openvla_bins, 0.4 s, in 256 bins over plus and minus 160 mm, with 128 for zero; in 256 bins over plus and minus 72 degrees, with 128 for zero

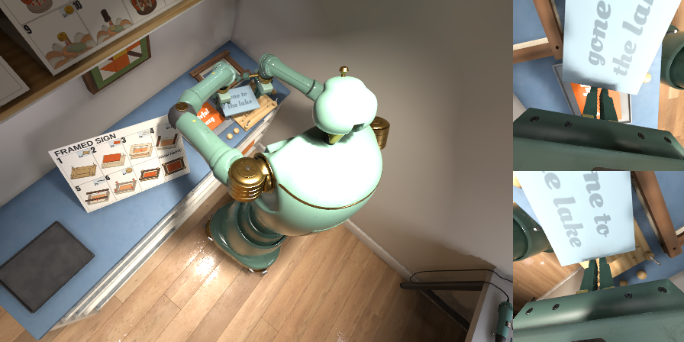R 3 -361 1378, -25 35 90, -39 -89 24, 6. L -173 -302 1308, -23 35 91, 39 89 -24, 7. Base. Camera 1986, 24 -35 -90

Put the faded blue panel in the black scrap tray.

122 135 124 127 130 132 18 120 129 126 127 129 132 19 128 128 128
